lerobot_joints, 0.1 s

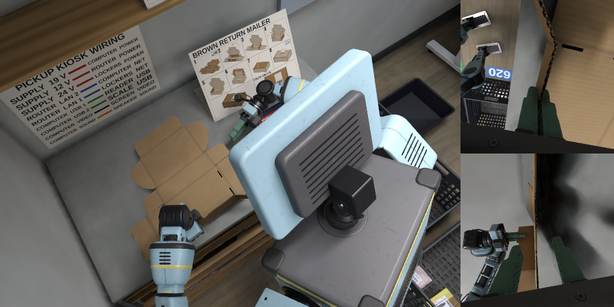R joints 53 48 -49 67 140 -69 162, 512 -260 899, 13 95 -27, 10 -28 -95, 40. L joints 65 28 -61 100 65 -90 -55, 443 86 876, -4 -24 -97, 91 -41 7, 2. Torso joints 483. Base. Camera 67 326 2134, 30 -37 -88, -84 -53 -6
{"right_j1.pos": 52.5, "right_j2.pos": 48.2, "right_j3.pos": -48.5, "right_j4.pos": 67.3, "right_j5.pos": 139.5, "right_j6.pos": -69.1, "right_j7.pos": 162.1, "right_grip.pos": 36, "left_j1.pos": 65.0, "left_j2.pos": 28.1, "left_j3.pos": -61.4, "left_j4.pos": 99.7, "left_j5.pos": 64.9, "left_j6.pos": -90.0, "left_j7.pos": -54.7, "left_grip.pos": 2, "t1.pos": 482.9, "forward.pos": 0.0, "left.pos": 0.0, "turn_left.pos": 0.0}

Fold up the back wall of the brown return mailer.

{"right_j1.pos": 52.7, "right_j2.pos": 47.4, "right_j3.pos": -48.8, "right_j4.pos": 67.0, "right_j5.pos": 139.1, "right_j6.pos": -68.6, "right_j7.pos": 162.2, "right_grip.pos": 36, "left_j1.pos": 64.9, "left_j2.pos": 28.1, "left_j3.pos": -61.2, "left_j4.pos": 99.6, "left_j5.pos": 65.3, "left_j6.pos": -89.8, "left_j7.pos": -54.9, "left_grip.pos": 0, "t1.pos": 482.9, "forward.pos": 0.0, "left.pos": -0.1, "turn_left.pos": 0.0}
